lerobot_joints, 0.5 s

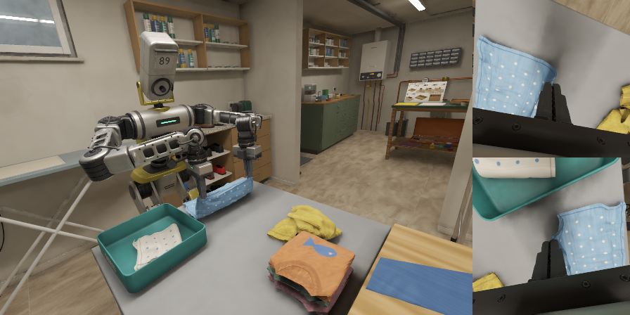R joints 77 28 -74 96 77 -100 -17, 461 -99 106, 3 0 -100, -99 15 -3, 2. L joints 78 33 -76 95 79 -98 -25, 472 134 107, 4 0 -100, 99 10 4, 2. Torso joints 341. Base. Camera 1044 -481 460, -69 66 -31, 71 70 -7
{"right_j1.pos": 76.6, "right_j2.pos": 28.3, "right_j3.pos": -74.1, "right_j4.pos": 95.6, "right_j5.pos": 77.2, "right_j6.pos": -99.8, "right_j7.pos": -17.0, "right_grip.pos": 1, "left_j1.pos": 78.1, "left_j2.pos": 33.5, "left_j3.pos": -75.7, "left_j4.pos": 95.4, "left_j5.pos": 78.9, "left_j6.pos": -97.6, "left_j7.pos": -24.8, "left_grip.pos": 2, "t1.pos": 340.8, "forward.pos": 0.0, "left.pos": 0.0, "turn_left.pos": 0.0}

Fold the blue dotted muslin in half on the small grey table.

{"right_j1.pos": 75.2, "right_j2.pos": 32.3, "right_j3.pos": -74.2, "right_j4.pos": 109.9, "right_j5.pos": 77.9, "right_j6.pos": -100.3, "right_j7.pos": -21.2, "right_grip.pos": 1, "left_j1.pos": 76.6, "left_j2.pos": 39.4, "left_j3.pos": -75.2, "left_j4.pos": 110.3, "left_j5.pos": 79.7, "left_j6.pos": -97.9, "left_j7.pos": -30.2, "left_grip.pos": 0, "t1.pos": 340.8, "forward.pos": -0.1, "left.pos": 0.0, "turn_left.pos": 0.0}
